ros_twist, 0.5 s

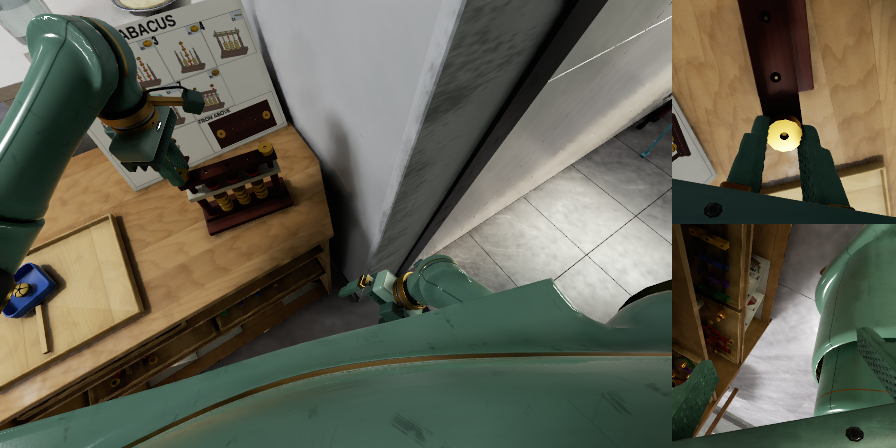R 237 -107 677, 9 56 -82, -63 -61 -48, 110. L 508 179 916, 0 0 -100, -98 22 0, 24. Camera 138 -16 1323, 44 -11 -89, -25 -97 0

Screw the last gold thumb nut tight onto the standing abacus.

right_twist: {linear: {x: 0.000, y: 0.000, z: 0.000}, angular: {x: 0.00, y: 0.00, z: 0.00}}
right_gripper: {position: 0.110}
left_twist: {linear: {x: 0.001, y: -0.002, z: 0.000}, angular: {x: 0.01, y: -0.01, z: 0.33}}
left_gripper: {position: 0.038}
